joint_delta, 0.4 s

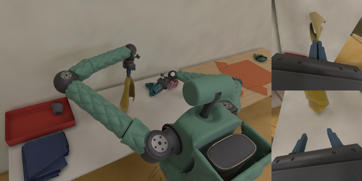R joints 69 65 -81 112 125 -49 -65, 689 -210 976, 0 82 -58, 100 1 0, 61. L joints 111 36 -98 108 107 -89 -18, 708 61 1201, 0 0 -100, -100 -1 0, 2. Torso joints 705. Base. Camera -257 600 1990, 64 -41 -65, -48 -88 9

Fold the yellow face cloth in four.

L500500500500500500499499 B500500500
